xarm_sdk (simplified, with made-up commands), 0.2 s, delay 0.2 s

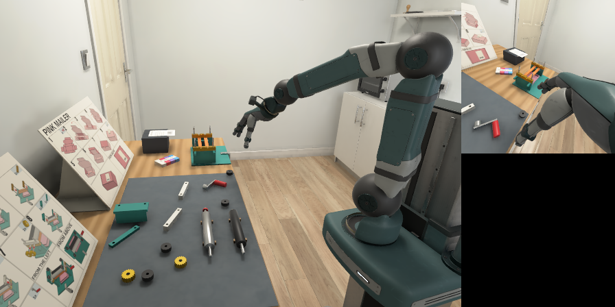R 289 -397 167, 42 -3 -91, -5 -100 1, 96, tips 15 -12 123, 24 106 124, 6 106 125. Base. Camera 616 520 527, -28 -88 -39, -96 29 1
arm.set_servo_cartesian([288.8, -397.0, 167.3, 179.7, -24.9, -2.9])
arm.set_gripper_position(850)
arm.move_thumb(15.1, -12.2, 123.0)
arm.move_index(24.0, 105.8, 124.2)
arm.move_middle(6.4, 105.8, 125.0)
base.move(0.0, 0.0, 0.0)

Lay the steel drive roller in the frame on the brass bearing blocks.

arm.set_servo_cartesian([289.6, -396.9, 167.2, 179.6, -24.8, -3.0])
arm.move_thumb(15.1, -11.7, 122.8)
arm.move_index(23.9, 105.6, 124.5)
arm.move_middle(6.5, 106.0, 124.9)
base.move(-1.8, -0.2, 11.9)
